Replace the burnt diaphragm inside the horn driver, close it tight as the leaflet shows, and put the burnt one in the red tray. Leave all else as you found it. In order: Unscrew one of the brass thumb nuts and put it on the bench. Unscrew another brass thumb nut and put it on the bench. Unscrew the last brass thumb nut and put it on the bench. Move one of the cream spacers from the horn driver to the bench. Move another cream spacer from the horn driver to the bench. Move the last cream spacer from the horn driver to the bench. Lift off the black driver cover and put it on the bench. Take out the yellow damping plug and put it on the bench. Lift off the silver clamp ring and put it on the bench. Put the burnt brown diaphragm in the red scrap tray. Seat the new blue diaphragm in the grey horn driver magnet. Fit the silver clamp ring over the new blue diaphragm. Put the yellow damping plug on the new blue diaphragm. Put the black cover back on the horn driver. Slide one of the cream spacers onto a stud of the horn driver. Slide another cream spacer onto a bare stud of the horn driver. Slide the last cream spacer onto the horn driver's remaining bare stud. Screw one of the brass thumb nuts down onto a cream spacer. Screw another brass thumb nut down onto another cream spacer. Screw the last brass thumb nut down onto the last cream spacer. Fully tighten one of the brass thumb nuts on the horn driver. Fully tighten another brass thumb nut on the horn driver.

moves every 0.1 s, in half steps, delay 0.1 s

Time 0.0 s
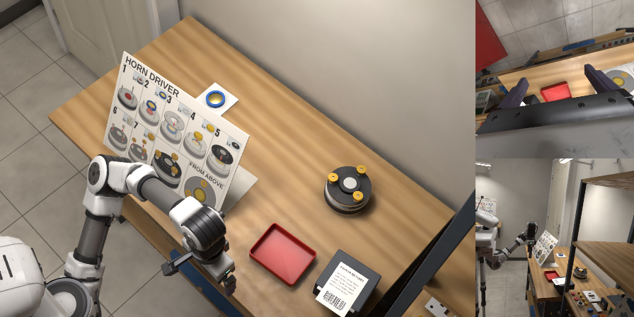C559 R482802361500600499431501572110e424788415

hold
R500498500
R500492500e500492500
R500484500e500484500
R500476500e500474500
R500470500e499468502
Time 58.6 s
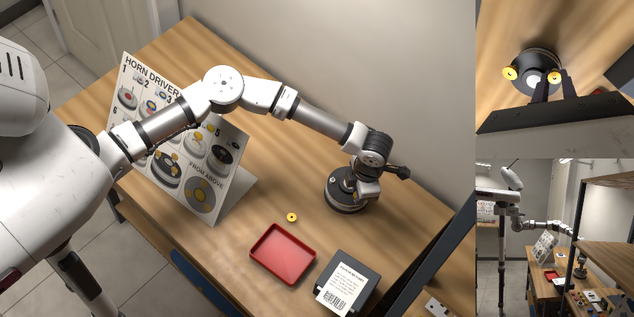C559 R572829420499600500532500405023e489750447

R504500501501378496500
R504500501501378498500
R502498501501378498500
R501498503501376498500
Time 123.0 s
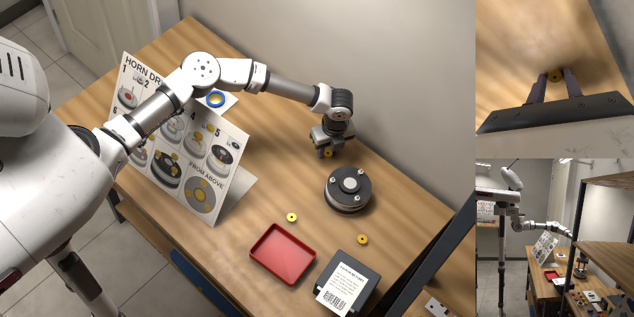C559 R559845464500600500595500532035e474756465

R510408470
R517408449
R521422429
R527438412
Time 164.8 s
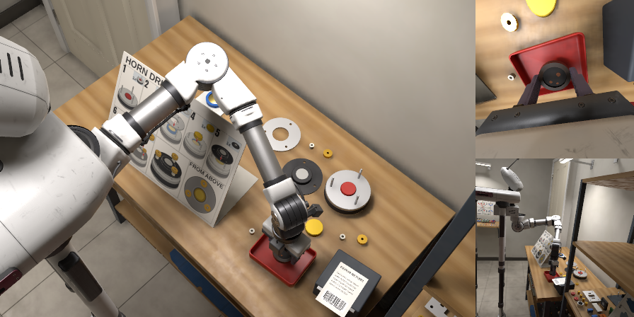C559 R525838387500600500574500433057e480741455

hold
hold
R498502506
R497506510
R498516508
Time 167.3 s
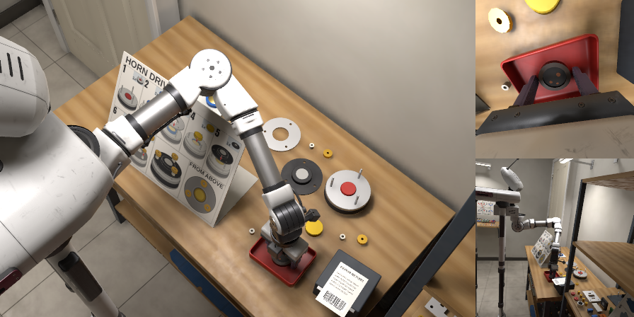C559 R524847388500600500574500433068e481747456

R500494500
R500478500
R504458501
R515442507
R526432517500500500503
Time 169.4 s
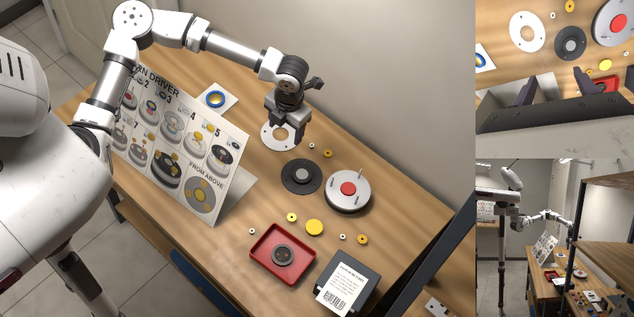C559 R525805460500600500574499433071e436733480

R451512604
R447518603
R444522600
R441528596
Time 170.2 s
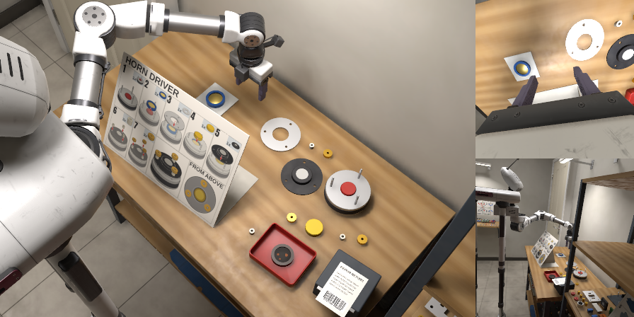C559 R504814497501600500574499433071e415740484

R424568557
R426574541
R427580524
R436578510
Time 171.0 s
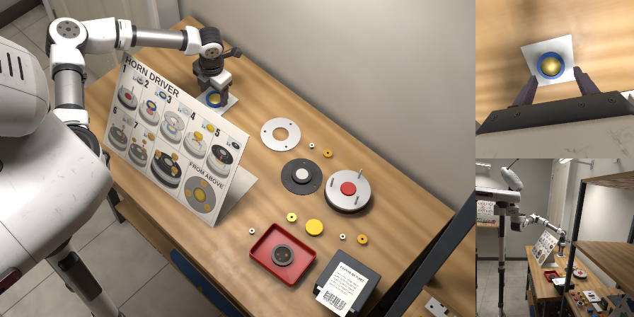C559 R478840510501600500574500433071e397752484

hold
hold
hold
Re517466499
Re530436497
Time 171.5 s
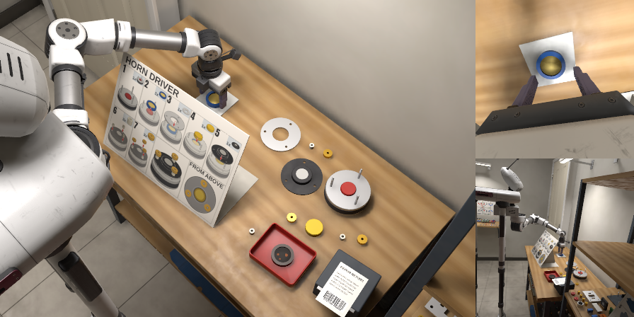C559 R478841509501600500574500433071e397750484

R499498502e535428495
Re539430492
R497500501e544434489
Re544438487
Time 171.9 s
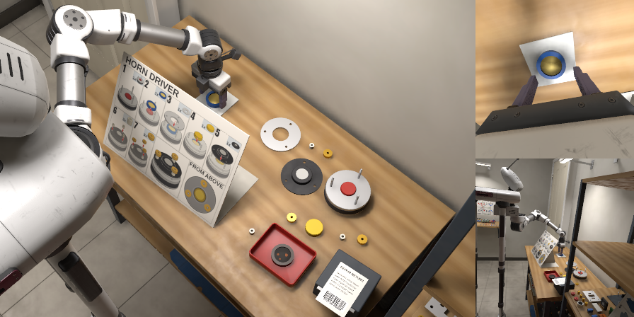C559 R478841510501600500574500433071e405736483

R500498500
R500498500
hold
hold
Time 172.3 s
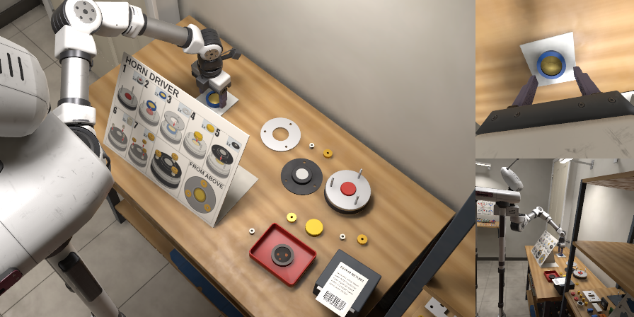C559 R478841510501600500574500433071e408731482

hold
R504500508499500502500
R508500513e504516506
R510500514e500520506
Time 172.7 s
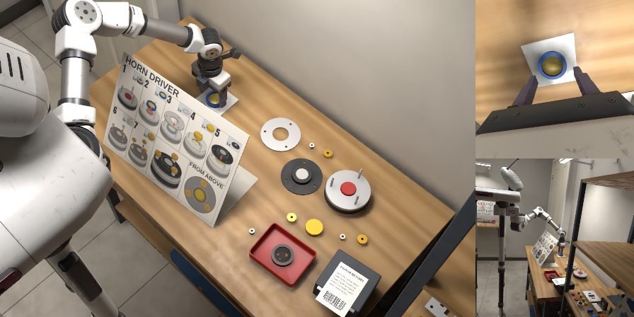C559 R479841511500600500574500433071e409733482

R506502513e496524507
R504506508e494522506
R501510503e492522506
R500514500e490524505
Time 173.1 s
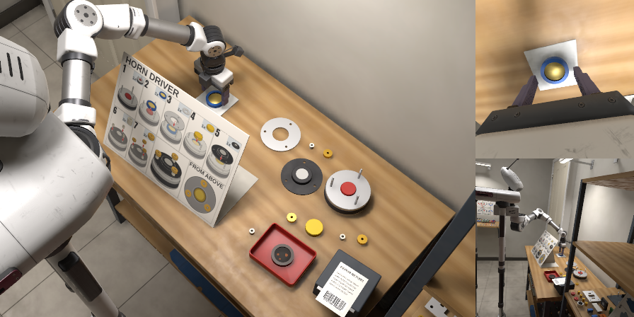C559 R480842512500600500574500433071e408737483

R500520500e492528506
R500522500
R500522500
R500514500
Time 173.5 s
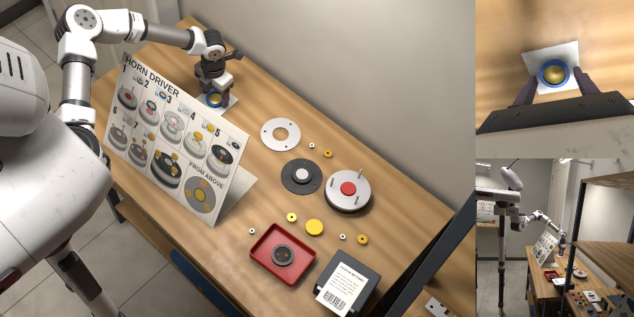C559 R480846513500600500574500433071e407742484

hold
hold
R500500500500500500481
hold
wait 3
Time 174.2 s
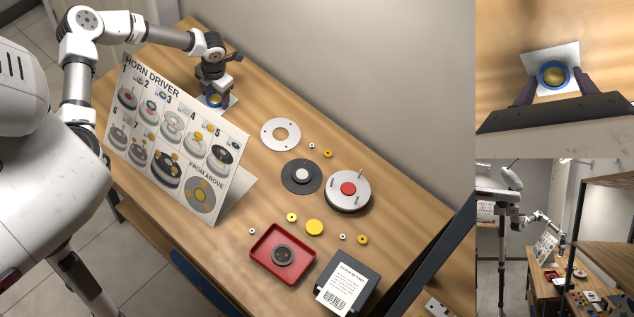C559 R480847512500600500574500433061e407742484

hold
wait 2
R500498500500500500494
R506484496
R515466486
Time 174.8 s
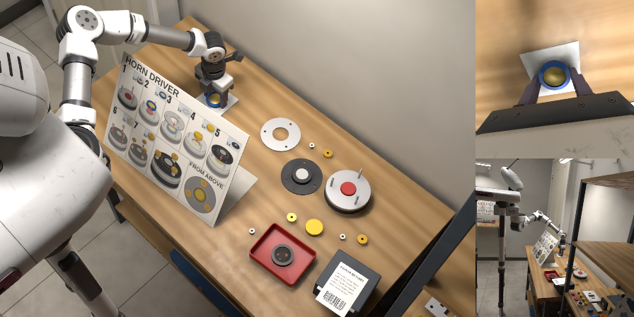C559 R480846512500600500574500433057e407741484

R538454466
R560452444
R577456431
R583462426
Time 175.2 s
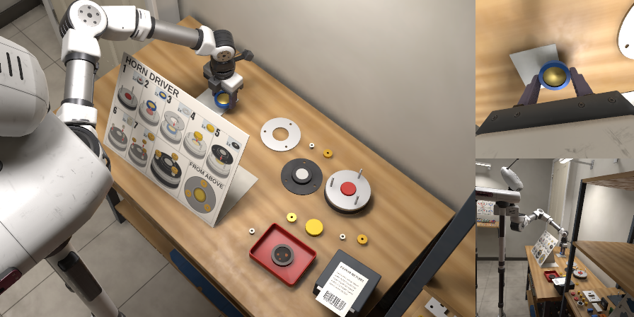C559 R488838504500600500574500433057e411737484

R584468424500500500500
R584470422e553506498
R586474423e558514498
R584478422e565510494
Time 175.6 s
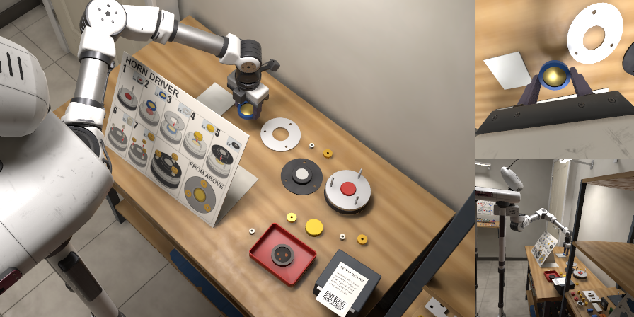C559 R505831489500600500574500433057e423734482

R586476423
R586478423
R586480423
R586482423501500498500
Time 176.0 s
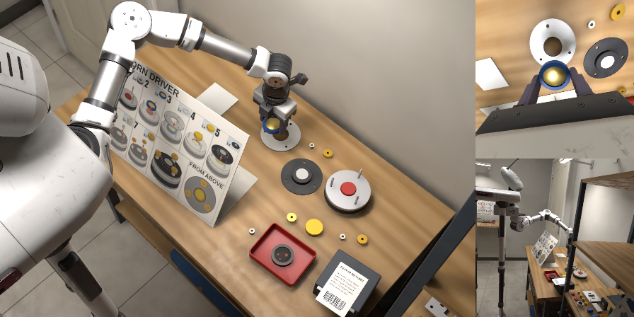C559 R525826472499600500574500433057e441735479

R586484423
R586484423
R587486421
R587488421
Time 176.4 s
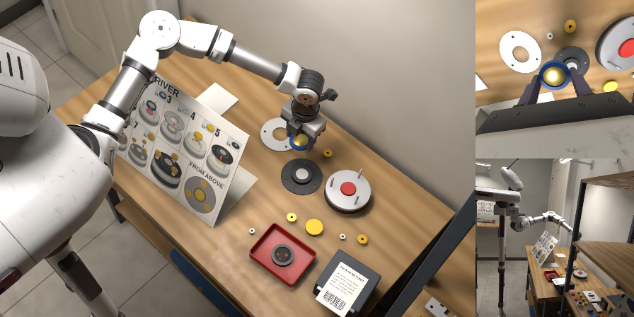C559 R540823458500600500574500433057e454736474

R587492421
R587494421
R585500420
R581504426
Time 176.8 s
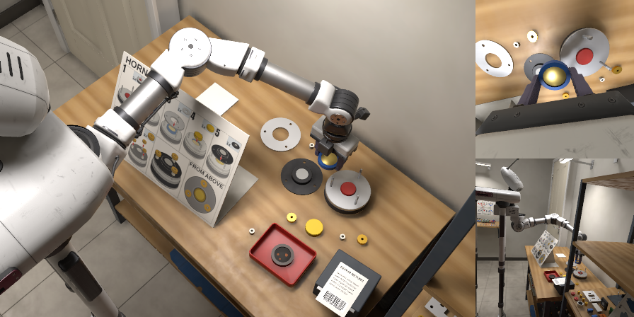C559 R560822440499600500574500433057e475740461

R562514445501500498500
R541520465
R520516485
hold
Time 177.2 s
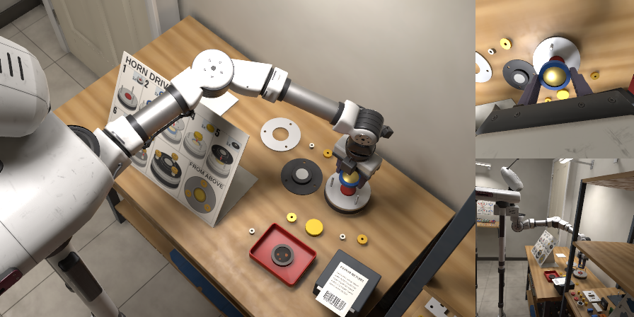C559 R569825431500600500574500433057e484745452

hold
hold
R500510500
R500524500
R500540500
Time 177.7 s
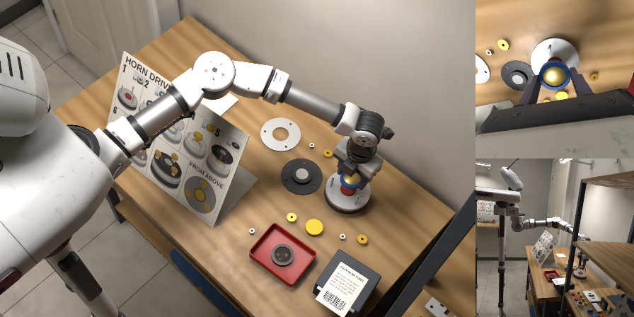C559 R569826431500600500574500433057e484746452

R500548500
R500542500
R500530500
R500520500
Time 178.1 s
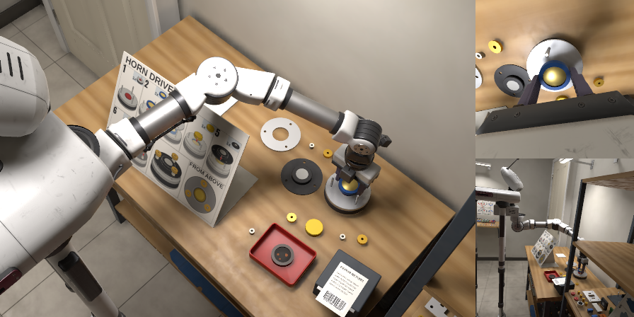C559 R569835431500600500574500433057e485750452

R500514500
R502510501
R500508500
hold
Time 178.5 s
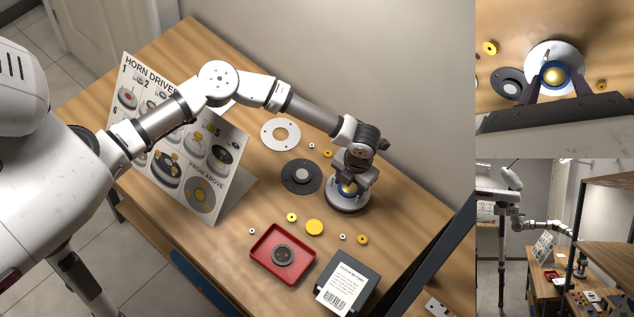C559 R569838431500600500574500433057e486752452

R500502500
hold
hold
R500500500500500500513
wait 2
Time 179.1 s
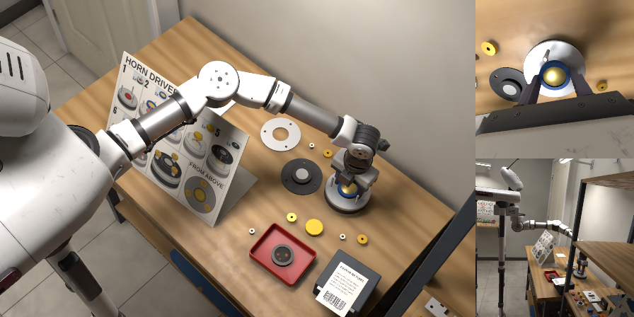C559 R569838431500600500574500433057e486752452

hold
hold
hold
R500490500
R500472500
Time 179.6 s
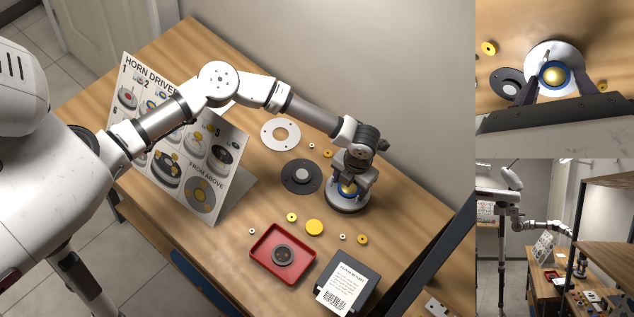C559 R569837431500600500574500433070e486752452

R500448500
R500430500
R492434510500500500476
R479454527500504500500
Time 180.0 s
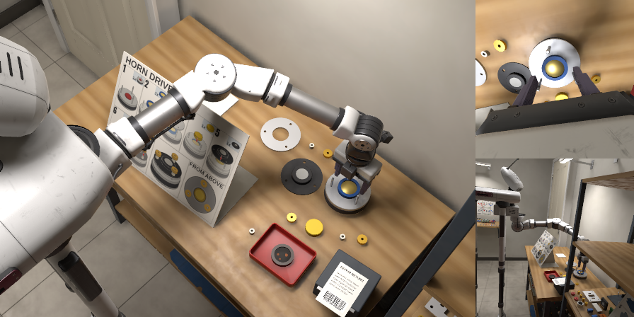C559 R569827431500600500574500433070e484747452

R462478553500508500500
R444490574499512502500
R433500588499516502500
R430506593499522502500
